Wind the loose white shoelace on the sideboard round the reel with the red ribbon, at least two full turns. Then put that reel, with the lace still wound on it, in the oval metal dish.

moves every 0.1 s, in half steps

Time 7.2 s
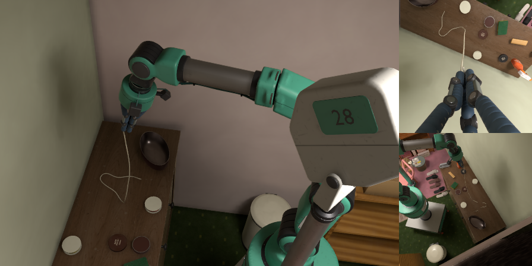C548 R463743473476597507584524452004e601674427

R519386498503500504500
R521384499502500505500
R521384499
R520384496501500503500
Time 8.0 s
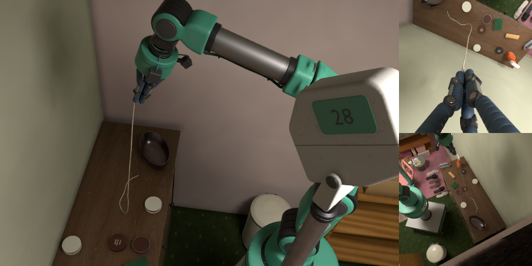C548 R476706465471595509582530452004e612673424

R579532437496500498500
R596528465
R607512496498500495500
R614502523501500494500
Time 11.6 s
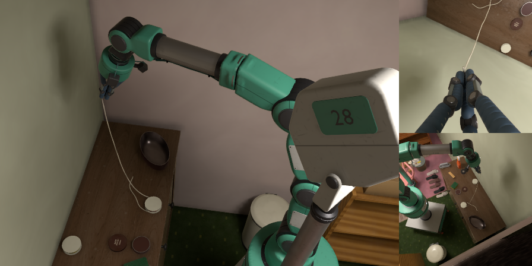C548 R440744504469594515581535453004e578679440

R491512433495500502500
R496506462
hold
hold
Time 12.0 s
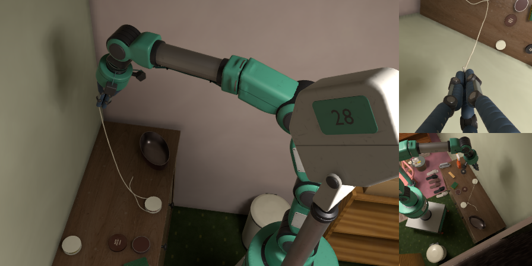C548 R439745498468594514581534453004e580678437

hold
hold
hold
hold
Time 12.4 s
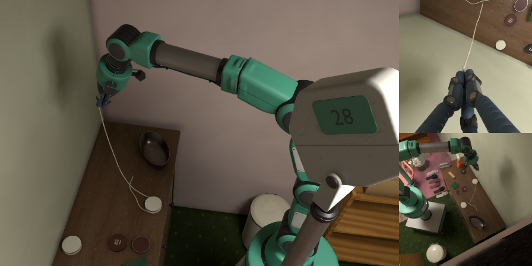C548 R439745498468594514581534453004e580678437

hold
R500500500
hold
R500502496
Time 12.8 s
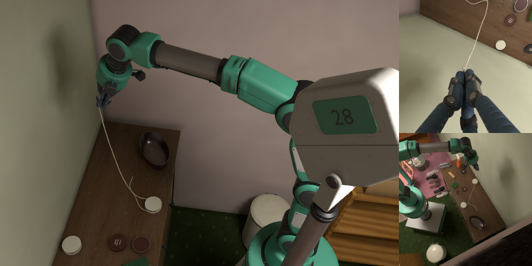C548 R439745498468594514581534453004e580678437

R504510470498498499500
R511520443
R524528416496498500500
R538530403
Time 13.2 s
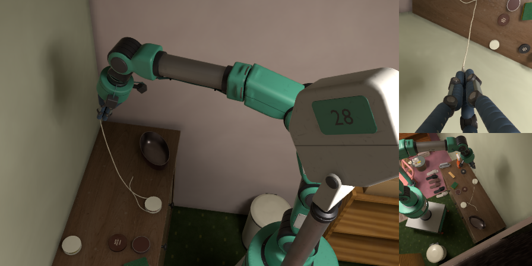C548 R442750485468594512582534453004e584677434

R552528401494500499500
R562522404494500499500
R576520415493498496500
R587520425
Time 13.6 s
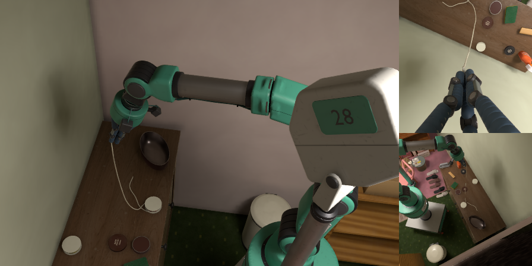C548 R455755466468594509582532452004e599675427

R597520437496498496500
R605520447496500496500
R610522464496500494500e594496478
R613522476
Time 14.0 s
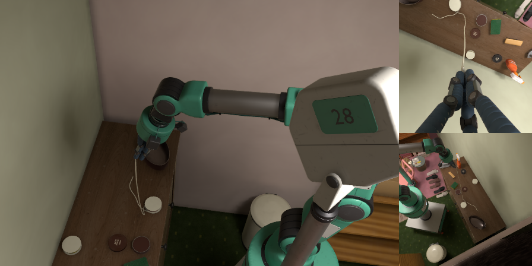C548 R477760456470595507583530452004e620675422

R615520493498500495500
R617522507499500493500
R612520523502500492500
R609520537504502493500
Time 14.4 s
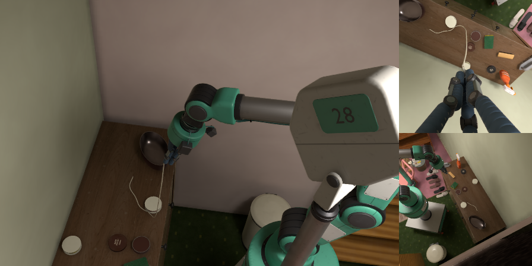C548 R500764458472596507583528452004e639677415

R605520553505502494500
R599522565507502495500
R588522578510502494500
R578522586510502494500
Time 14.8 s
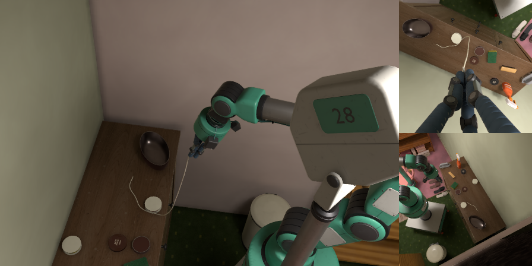C548 R519769471474596511584528453004e650681405

R565522598511502492500
R554522606511502492500
R539522614511500492500
R525522615510500494500
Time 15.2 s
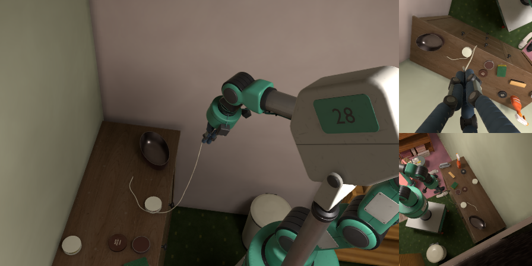C548 R529774492478596516585527454004e643681398

R508522618510500494500
R496522619
R478522619508500497500
R465524614508500497500
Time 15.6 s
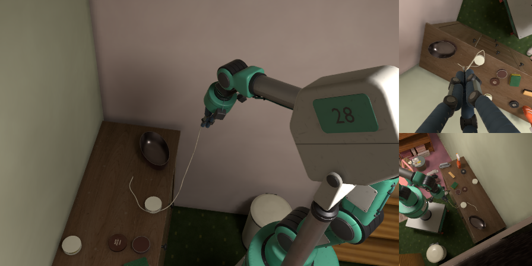C548 R527779516481596519586526456004e627677407

R451522607507498499500
R440522602506498501500
R426522593506498501500
R416522583507498504500
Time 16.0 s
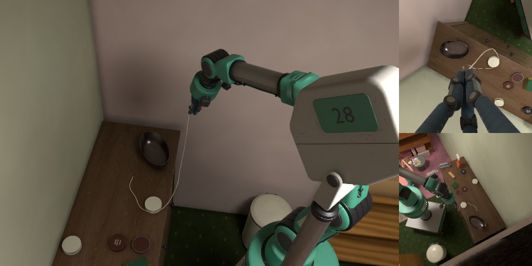C548 R514783535481596522586527458004e611675425

R405524569
R399524559504498506500
R391524544502496505500
R386522530501496507500
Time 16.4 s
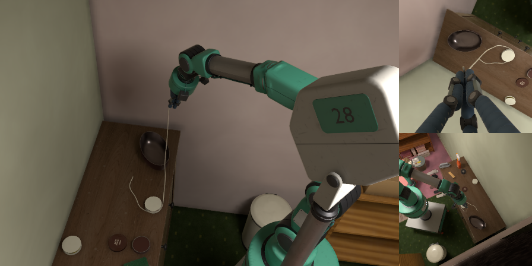C548 R494788546478595523587529459004e596678440

R384522513
R384524500501498507500
R383522484501496507500
R386522469498496508500
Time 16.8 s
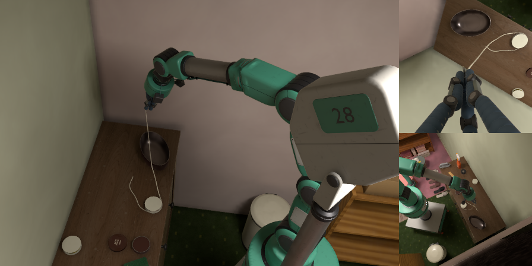C548 R470793544475594522586532461004e582681449

R394524453496496507500
R400524441496496507500
R410522430497496505500
R418522418496496504500
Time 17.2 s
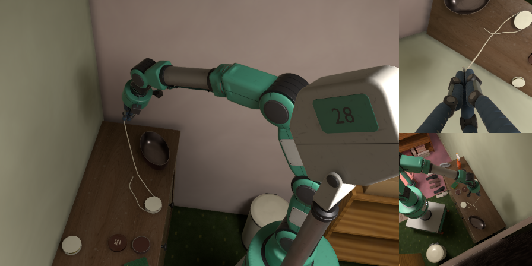C548 R451798531472594520586534462004e572684450

R432522408496496504500
R445522401496496504500
R460522393494496504500
R473524388492496503500
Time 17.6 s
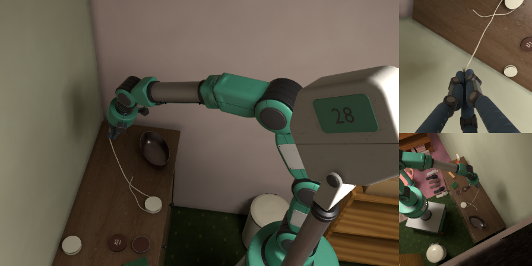C548 R440803510470594517586535463004e569685446

R489522387492496503500
R504522386495496502500
R518522388493496501500
R532522391494496499500
